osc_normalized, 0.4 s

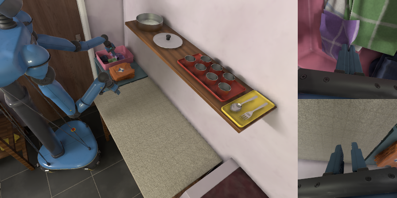R 486 -204 173, 41 7 -91, -33 94 -7, 20. L 754 408 67, 39 0 -92, -92 1 -39, 3. Base. Camera 118 -1066 1147, 42 52 -75, 83 -56 7

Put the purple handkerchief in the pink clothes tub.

[0.000, 0.000, 0.000, 0.000, 0.000, 0.000, 0.56, -0.074, 0.002, -0.105, -0.003, 0.080, 0.000, 0.87, 0.000, 0.000, 0.000]
